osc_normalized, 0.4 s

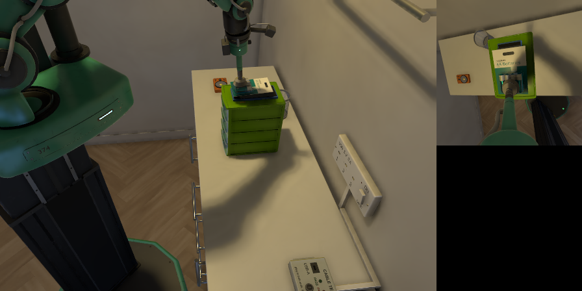R 160 573 1062, -6 21 -97, 68 -70 -20, 0. Camera 659 -143 1610, -46 56 -69, 77 63 -1

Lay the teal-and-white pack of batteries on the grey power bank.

[0.008, 0.029, -0.016, -0.007, 0.001, 0.000, -1.00]
